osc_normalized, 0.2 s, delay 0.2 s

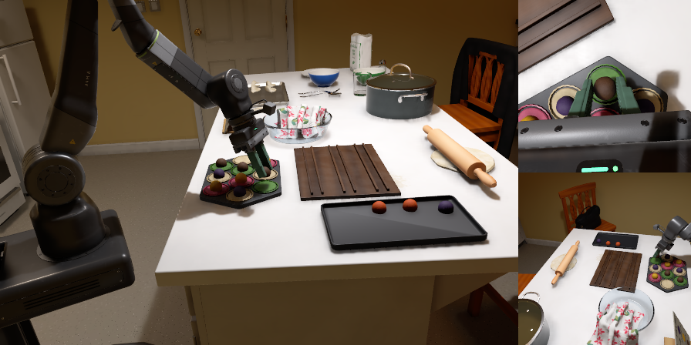R 535 -74 64, 23 -27 -93, -75 -66 0, 30. Base. Camera 151 -953 503, 35 84 -42, 91 -42 -7

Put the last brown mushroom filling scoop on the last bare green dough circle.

[-0.002, 0.002, -0.059, 0.000, 0.005, 0.000, 0.25, 0.000, 0.000, 0.000]
